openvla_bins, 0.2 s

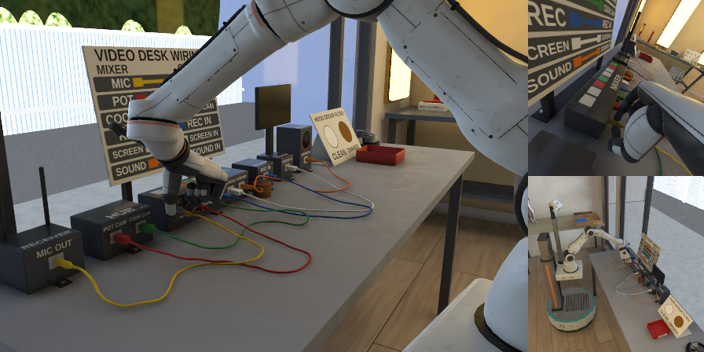R -173 87 1020, -16 88 44, 55 -29 78, 2, tips 22 50 155, 26 83 158, 9 64 89, -15 61 79, -32 59 72. Base. Camera 372, 0 -97 -25

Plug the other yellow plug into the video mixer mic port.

128 128 128 128 128 128 18 130 127 128 128 131 127 128 128 133 128 128 132 128 127 131 128 128 128
